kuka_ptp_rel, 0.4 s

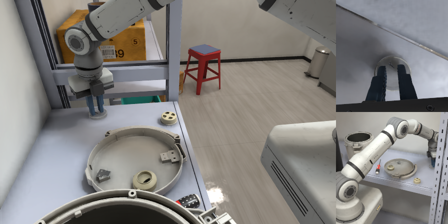R joints -66 58 63 -4 55 38, 358 647 21, 8 4 -100, 50 -86 0, 16. Torso joints 554. Camera -240 512 408, 82 -12 -57, -14 -99 1

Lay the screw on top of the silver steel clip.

PTP_REL {A1 0.01, A2 0.55, A3 -0.19, A4 -0.01, A5 -0.34, A6 0.01}
